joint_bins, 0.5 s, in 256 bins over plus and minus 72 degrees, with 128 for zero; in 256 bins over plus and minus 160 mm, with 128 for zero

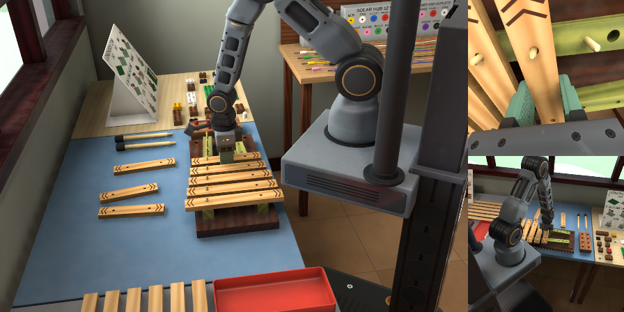R joints -14 40 124 0 16 -22, 407 86 72, 0 0 -100, 60 -80 0, 35. Torso joints 573. Base. Camera -252 1101 805, 45 -73 -52, -86 -50 -5

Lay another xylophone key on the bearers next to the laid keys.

128 124 129 129 131 127 135 128 128 128 128
